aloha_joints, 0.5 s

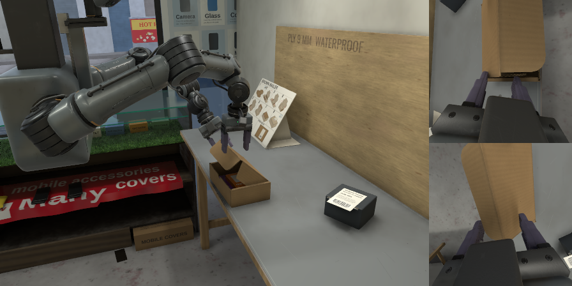R joints 117 9 -121 76 -66 36 67, 561 -51 192, -4 9 -100, 100 3 -4, 70. L joints 106 44 -119 106 -31 0 46, 571 108 126, 37 -49 -79, -86 14 -50, 48. Torso joints 391. Base. Camera 211 -1048 637, 25 89 -37, 96 -28 -3
[1.843, 0.762, -2.084, 1.855, -0.547, -0.006, 0.808, 0.51, 2.039, 0.151, -2.110, 1.333, -1.152, 0.624, 1.166, 0.75, 0.391, 0.000, 0.000, 0.000]

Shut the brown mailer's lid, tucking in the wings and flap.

[1.842, 0.762, -2.084, 1.856, -0.547, -0.007, 0.810, 0.51, 2.019, -0.050, -2.140, 1.161, -1.222, 0.691, 1.170, 0.75, 0.391, 0.000, 0.000, 0.000]
